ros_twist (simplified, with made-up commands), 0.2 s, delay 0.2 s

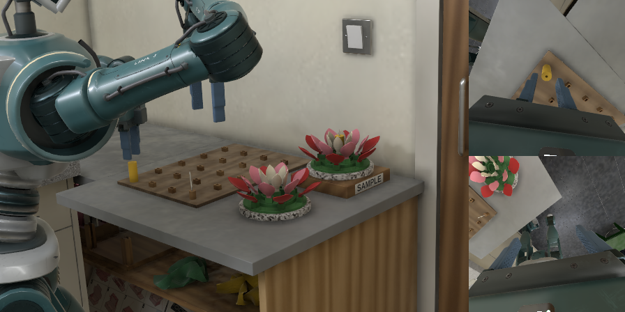R 321 -145 1148, 0 0 -100, 0 -100 0, 110. L 283 357 945, -1 0 -100, 65 76 0, 36. Base. Camera -133 -1489 1472, 34 90 -28, 93 -37 -6

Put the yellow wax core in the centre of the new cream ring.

right_twist: {linear: {x: 0.000, y: 0.000, z: 0.000}, angular: {x: 0.00, y: 0.00, z: 0.00}}
right_gripper: {position: 0.110}
left_twist: {linear: {x: 0.001, y: 0.000, z: -0.042}, angular: {x: 0.00, y: 0.00, z: 0.00}}
left_gripper: {position: 0.036}
cmd_vel: {linear: {x: 0.000, y: 0.000}, angular: {z: 0.00}}
